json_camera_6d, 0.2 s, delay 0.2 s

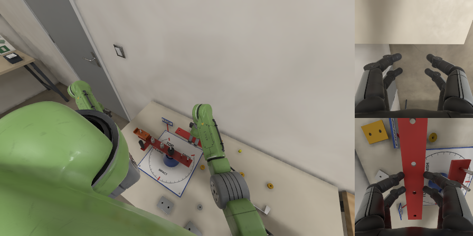R 113 131 784, 0 61 79, -54 67 -52, 37, tips 18 -26 146, 18 27 146, -18 27 146, -18 -26 146. L -475 17 832, 0 61 79, -54 67 -52, 51, tips 19 34 146, 18 -34 147, -18 -34 147, -18 34 146. Base. Camera 865, 0 -61 -80
{"right": {"position": [0.113, 0.131, 0.784], "rotation": [0.842, 0.426, -0.332, -0.540, 0.665, -0.516], "gripper": 0.037, "thumb": [0.018, -0.026, 0.146], "index": [0.018, 0.027, 0.146], "middle": [-0.018, 0.027, 0.146], "ring": [-0.018, -0.026, 0.146]}, "left": {"position": [-0.475, 0.017, 0.832], "rotation": [0.844, 0.428, -0.323, -0.536, 0.669, -0.515], "gripper": 0.051, "thumb": [0.019, 0.034, 0.146], "index": [0.018, -0.034, 0.147], "middle": [-0.018, -0.034, 0.147], "ring": [-0.018, 0.034, 0.146]}, "base": [0.000, 0.000, 0.000]}

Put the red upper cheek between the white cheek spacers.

{"right": {"position": [0.011, 0.097, 0.774], "rotation": [0.846, 0.422, -0.325, -0.532, 0.673, -0.514], "gripper": 0.022, "thumb": [0.018, -0.001, 0.136], "index": [0.018, -0.008, 0.131], "middle": [-0.018, -0.007, 0.131], "ring": [-0.018, 0.007, 0.132]}, "left": {"position": [-0.475, 0.017, 0.832], "rotation": [0.844, 0.428, -0.323, -0.536, 0.669, -0.515], "gripper": 0.052, "thumb": [0.019, 0.033, 0.146], "index": [0.018, -0.034, 0.147], "middle": [-0.018, -0.034, 0.147], "ring": [-0.018, 0.034, 0.146]}, "base": [0.000, 0.000, 0.000]}
